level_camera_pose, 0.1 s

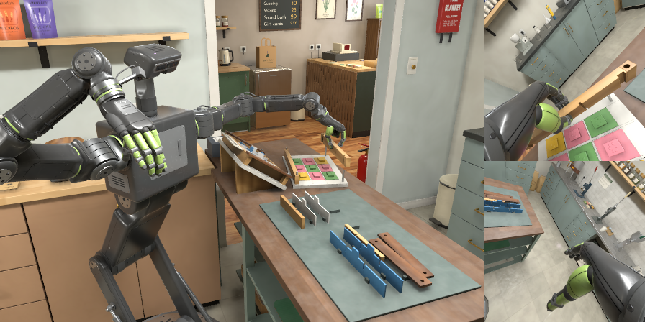R -220 290 756, 0 100 1, 80 0 -60, 96, tips 15 -12 123, 21 106 124, 4 106 125, -13 107 122, -28 104 102. L 386 542 1551, 1 100 2, -100 1 -5, 12, tips 15 -34 124, 23 -61 125, 6 -60 125, -10 -43 56, -22 -41 51. Base. Camera 687, -1 36 93, 100 3 0
R445572439500600501580500440096t500500500i500500500m500500500r500500500l500500500 L596636638501600502400501495012t500500500i500500500m500500500r500500500l500500500 B500500500

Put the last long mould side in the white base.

L599638648501600502400501497000t501473489i498513495m500515492r500501500
